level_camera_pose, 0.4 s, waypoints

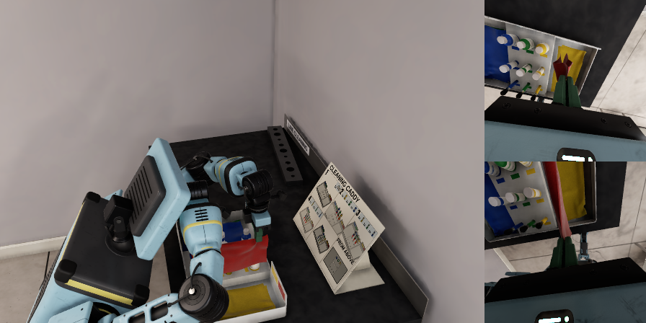R -147 950 1041, -1 100 4, 27 4 -96, 2. L 33 950 1084, 1 100 3, 26 3 -97, 2. Base. Camera 1216, -1 53 85, 100 2 0
R463738510499600504527504404002 L508738521501600503526503403002 B500500500

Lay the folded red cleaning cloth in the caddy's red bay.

R464771518495598520524520405003 L509771529502598520525519405003
